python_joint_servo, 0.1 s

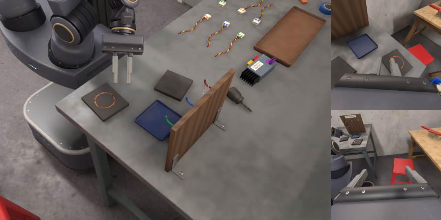R joints -12 17 -16 102 50 70 67, 440 -68 955, 4 88 -48, 100 -4 1, 110. L joints 106 -28 -17 146 69 59 58, 116 452 868, 59 51 -62, 69 -72 7, 24. Torso joints 349. Camera 491 860 1464, -50 -34 -80, -63 77 7
right.servo_j([-0.217, 0.298, -0.276, 1.786, 0.873, 1.220, 1.169])
right.gripper.move(0.110)
left.servo_j([1.846, -0.487, -0.292, 2.556, 1.206, 1.033, 1.009])
left.gripper.move(0.024)
torso.move(0.349)

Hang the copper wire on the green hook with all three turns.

left.servo_j([1.833, -0.502, -0.266, 2.549, 1.134, 1.018, 0.957])
left.gripper.move(0.027)
